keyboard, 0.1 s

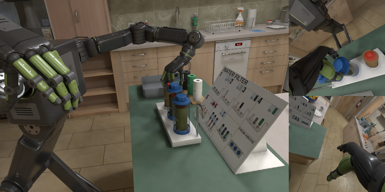R -178 133 309, 0 100 0, 98 0 -19, 96, tips 15 -12 123, 21 106 124, 4 106 125, -13 107 122, -28 104 102. L 106 379 920, 1 100 0, 97 -1 25, 58, tips 15 -10 124, 24 -84 125, 6 -83 125, -10 -41 66, -21 -39 60. Base. Camera 595, -4 42 91, 100 9 0

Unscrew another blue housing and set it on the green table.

L> x5 thumb 0 -2 0 index 0 3 0 middle 0 3 0
